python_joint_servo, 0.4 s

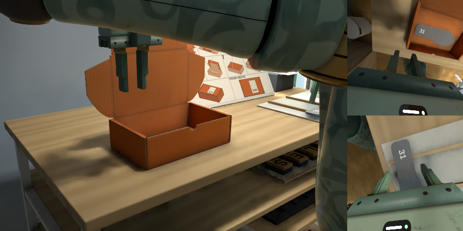R joints 86 93 -88 109 128 -88 -47, 374 -446 47, 1 28 -96, 100 -8 -1, 77. L joints 112 48 -89 109 141 -119 97, 470 221 183, 0 0 -100, -7 -100 0, 30. Torso joints 279. Base. Camera -51 585 322, 71 -64 -31, -67 -74 0
right.servo_j([1.504, 1.629, -1.539, 1.909, 2.240, -1.535, -0.823])
right.gripper.move(0.077)
left.servo_j([1.948, 0.846, -1.561, 1.894, 2.457, -2.072, 1.690])
left.gripper.move(0.030)
torso.move(0.279)
base.move(0.000, 0.000, 0.000)

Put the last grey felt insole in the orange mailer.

right.servo_j([1.467, 1.607, -1.569, 1.911, 2.181, -1.446, -0.846])
